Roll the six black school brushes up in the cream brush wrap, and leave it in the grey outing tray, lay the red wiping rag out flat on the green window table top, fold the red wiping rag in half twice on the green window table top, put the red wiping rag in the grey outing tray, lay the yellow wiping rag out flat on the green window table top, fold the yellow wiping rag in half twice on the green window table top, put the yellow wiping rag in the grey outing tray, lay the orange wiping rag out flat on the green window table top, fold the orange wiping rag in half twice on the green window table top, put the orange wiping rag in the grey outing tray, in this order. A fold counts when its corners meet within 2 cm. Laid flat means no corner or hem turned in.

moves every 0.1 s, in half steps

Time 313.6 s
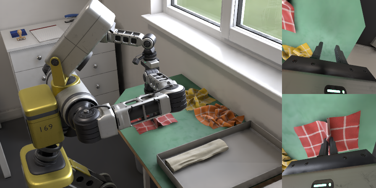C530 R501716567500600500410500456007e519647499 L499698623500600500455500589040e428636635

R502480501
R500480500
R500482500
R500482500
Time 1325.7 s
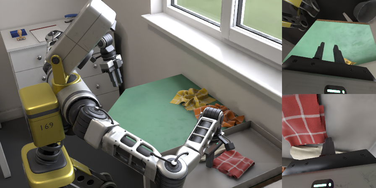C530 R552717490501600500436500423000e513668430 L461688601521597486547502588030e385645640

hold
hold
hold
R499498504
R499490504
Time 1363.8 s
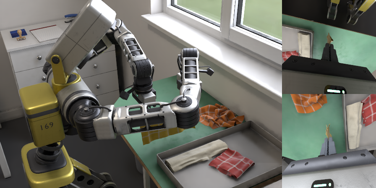C530 R537682539500600500544500410002e527642469 L494682518500600500456500590002e467616584

L504500495500498500500
hold
hold
hold
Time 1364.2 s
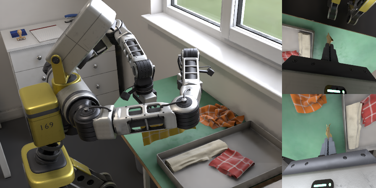C530 R538682539500600500545500411002e527642469 L494682517500600500455500589002e467617583

hold
hold
hold
hold
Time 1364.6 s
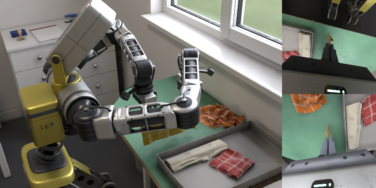C530 R538682539500600500545500411002e527642469 L494682517500600500455500589002e467617583

hold
hold
hold
hold
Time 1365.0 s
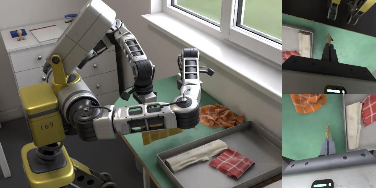C530 R538682539500600500545500411002e527642469 L494682517500600500455500589002e467617583

hold
R500506500 L500504500
R500510500 L497510501
R499516502 L497516503
R496518505 L498518506
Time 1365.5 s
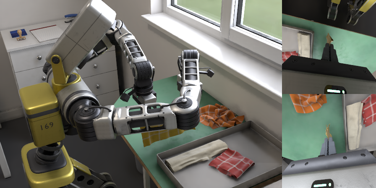C530 R538684539500600500545500411002e527643469 L494684517500600500455500589002e467617583

R494520511 L496518511
R492518516 L492518516
R490518522498500499500 L488518521498500499500
R487518525496500499500 L487518525496500499500
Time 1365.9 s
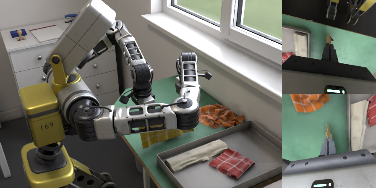C530 R536688542500600500545500411002e527645472 L492688520500600500455501589002e467619587

R486520529492500497500 L486518529494500498500
R485520531493500496500 L485520531493500496500
R483520532493498496500 L485520533491500495500e481498544
R483520532491500495500 L483520532491500497500e480502546
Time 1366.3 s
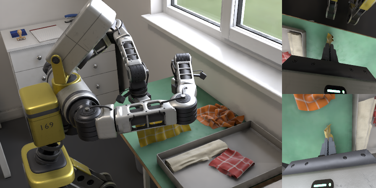C530 R533692549503600495545494411002e526645480 L489693527503600494455506589002e464619596

R485522533489500494500 L485520533491500497500
R485522533489500494500 L485524533489500494500
R485524531487500494500 L485524531487500494500
R486524529487500494500 L485526531487500494500
